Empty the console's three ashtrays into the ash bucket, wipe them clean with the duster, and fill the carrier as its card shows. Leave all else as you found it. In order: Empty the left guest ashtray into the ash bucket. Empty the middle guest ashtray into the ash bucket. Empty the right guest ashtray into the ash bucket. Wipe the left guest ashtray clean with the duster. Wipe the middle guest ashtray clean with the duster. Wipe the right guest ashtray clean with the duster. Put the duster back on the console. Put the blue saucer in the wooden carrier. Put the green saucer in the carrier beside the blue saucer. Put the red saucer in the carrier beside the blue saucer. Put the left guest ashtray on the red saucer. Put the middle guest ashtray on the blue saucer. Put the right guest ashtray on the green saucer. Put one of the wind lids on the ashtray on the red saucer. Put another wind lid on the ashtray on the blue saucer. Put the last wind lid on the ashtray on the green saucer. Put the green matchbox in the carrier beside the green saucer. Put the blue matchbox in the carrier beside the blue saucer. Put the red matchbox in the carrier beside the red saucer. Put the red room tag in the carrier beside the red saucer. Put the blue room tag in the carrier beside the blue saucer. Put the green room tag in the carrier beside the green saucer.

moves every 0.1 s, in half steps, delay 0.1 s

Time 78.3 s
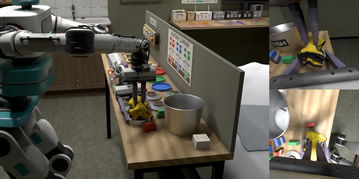C522 R505646540500600500401500485018e459560483 L506654538529550418406500466096e455587652

R500540500 L500500500500500500490
R500528500 L500500500500500500490
R500516500 L500500500500500500490
hold
hold
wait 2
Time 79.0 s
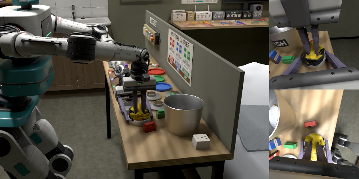C522 R506653541501600500401501485017e460565484 L506654538529550418406500466095e455587652

hold
R515510505e506502516
R528510513e514500533
R507508520e509500522
R482508525
R461508511
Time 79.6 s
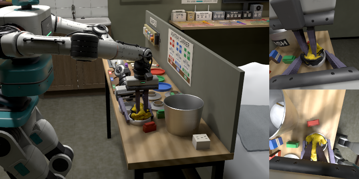C522 R507653543500600499401500485017e462564488 L507654538530550418406500466095e455587652

R457508491
R472510469 L499500496500502500500
R491510457
R517510465
R538510479
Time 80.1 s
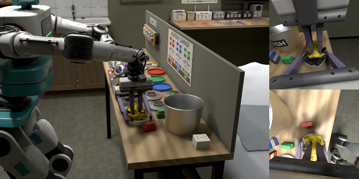C522 R503653538501600502401501484017e458564480 L505654538528550418405500467095e455587652

R539508505
R530508524
R508508536e513500532
R487508536e506496516
R466508520e497492494
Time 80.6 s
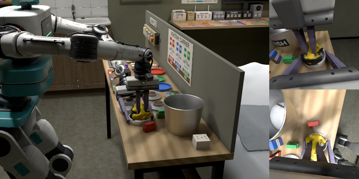C522 R508653542500600499401500485017e461565487 L507654538529550418406500466095e455587652

R455508501e490498474
R463508477e484504461
R481510461e485504465
R508510461e492506483
R530510473e504504507
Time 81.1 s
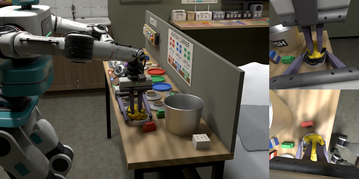C522 R502653539501600501401501484017e459564481 L505654538528550418405500468095e455587652

R541510495
R537508517
R517508533
R494508538
R472508525
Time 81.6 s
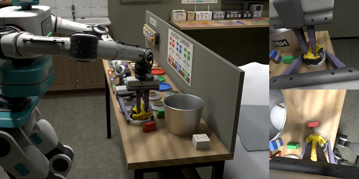C522 R508653542500600499401500485017e461565487 L507654538529550418406500466095e455587652

R457508509 L494500497
R460508485
R472510466
R499510460
R523510466e499504496
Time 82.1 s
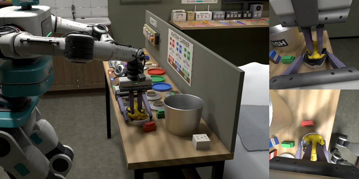C522 R502653540501600501401501485017e459564481 L505654538528550418405500467095e455586653

R538510485e509502519
R541508509
R525508528
R507508537
R480508532
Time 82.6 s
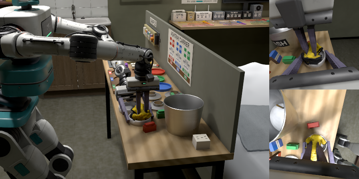C522 R508653541499600500401499485017e461565486 L507654538529550418406500466095e455587652

R461508519
R458508495
R465508473
R488510460e486498470
R515510460e495500488
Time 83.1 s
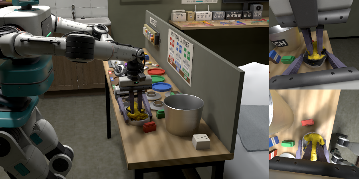C522 R502653540502600501401502485017e459564482 L505654538528550418405500467095e455587653

R534510478
R541508498
R533508521
R514508536
R488508535
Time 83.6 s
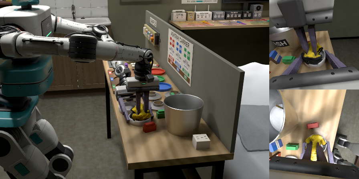C522 R508653541499600500401499485017e461565486 L507654538529550418406500466095e455587652

R469508525
R459508502
R458508481e486492467
R479510465
R503510459
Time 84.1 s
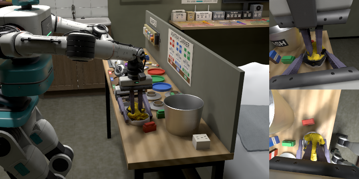C522 R502653541502600501401502485017e460563483 L505654538528550418405500467095e455587653

R527510470
R540510488
R536508513
R524508532
R500508535
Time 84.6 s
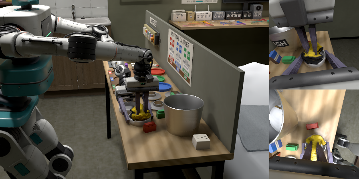C522 R508653540499600500401499484017e460565485 L507654538529550418406500466095e455587652

R476508530
R460508512e494492484
R457508491e489490473
R472510469
R491510457
